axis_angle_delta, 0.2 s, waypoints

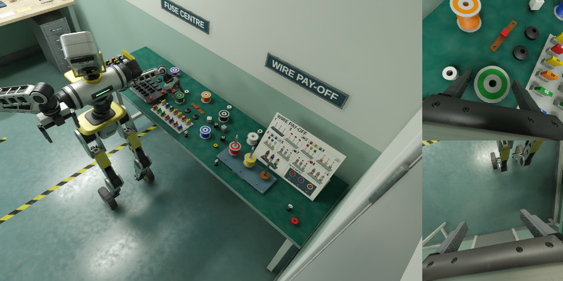R 296 -274 437, 0 0 -100, 0 100 0, 110. L 89 514 46, 54 20 -82, 34 -94 0, 84. Base. Camera 1240 -406 1315, -43 48 -77, 71 71 4

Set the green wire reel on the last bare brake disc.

right position: 0.0 0.0 0.0
left position: 0.0 0.0 0.0; gripper: 7.6
base: 0.0 0.0 0.0
